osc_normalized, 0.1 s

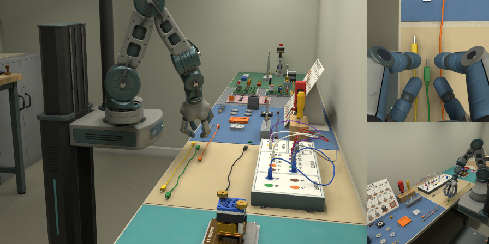R 316 89 72, 0 53 -85, 71 -60 -37, 32, tips 0 -26 157, 26 0 157, 0 25 157, -26 0 157. Base. Camera 617 -1551 525, -21 95 -24, 98 22 1

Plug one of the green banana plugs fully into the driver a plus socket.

[0.000, -0.001, -0.002, 0.003, 0.002, -0.005, 0.60, 0.000, 0.000, 0.000, 0.000, 0.000, 0.000, 0.000, 0.000, 0.000, 0.000, 0.000, 0.000, 0.000, 0.000, 0.000]
